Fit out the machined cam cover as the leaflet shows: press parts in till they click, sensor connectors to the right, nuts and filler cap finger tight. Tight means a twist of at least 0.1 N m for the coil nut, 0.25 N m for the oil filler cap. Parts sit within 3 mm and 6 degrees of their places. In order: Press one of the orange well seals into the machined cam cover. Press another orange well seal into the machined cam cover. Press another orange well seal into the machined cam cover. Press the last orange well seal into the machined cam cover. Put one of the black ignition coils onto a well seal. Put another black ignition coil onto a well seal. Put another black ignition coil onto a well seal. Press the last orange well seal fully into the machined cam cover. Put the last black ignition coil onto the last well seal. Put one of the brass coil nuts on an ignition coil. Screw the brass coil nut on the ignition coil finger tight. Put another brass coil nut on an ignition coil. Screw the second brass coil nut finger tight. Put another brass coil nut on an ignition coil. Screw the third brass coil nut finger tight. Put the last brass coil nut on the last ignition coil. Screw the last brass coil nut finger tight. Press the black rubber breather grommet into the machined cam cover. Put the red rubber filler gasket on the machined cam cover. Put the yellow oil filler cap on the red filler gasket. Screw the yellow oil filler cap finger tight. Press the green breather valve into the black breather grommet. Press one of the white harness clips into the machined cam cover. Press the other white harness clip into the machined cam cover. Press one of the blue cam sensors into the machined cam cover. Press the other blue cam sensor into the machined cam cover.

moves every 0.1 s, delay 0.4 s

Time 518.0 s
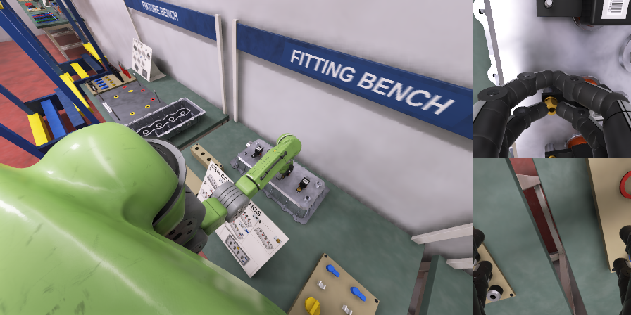C553 R608661175500600500456500590126t518426647i518574647m482574647r482426647e540615208 L552678354511599510574486566000t519505645i518496645m482489645r482511646e489622295 E538553

Lm500495502r500505500
hold
L499500500m500499500r500504501
L499500500500496499500r500504501
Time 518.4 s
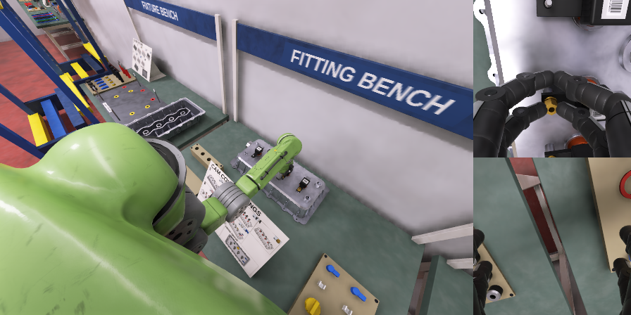C553 R608661175500600500456500590126t518426647i518574647m482574647r482426647e540615208 L552678353510599510574486566000t518509645i518494644m482487645r482513646e489622295 E538553

L497500497498475497500m500501500r500505501
L495501493495453496500
L495502491494444495500
L497501491494442494500
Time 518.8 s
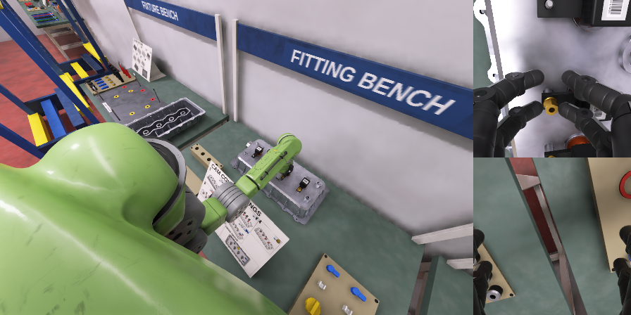C553 R608661174500600500456500590126t518426647i518574647m482574647r482426647e540615208 L552678353510599510573486566016t518516647i518484647m482483647r482515646e489622295 E538553

L500500491494442494500r500500501
L501500491494442494500r500498500
L503500492494442494500r500497500
L505500492494442494500
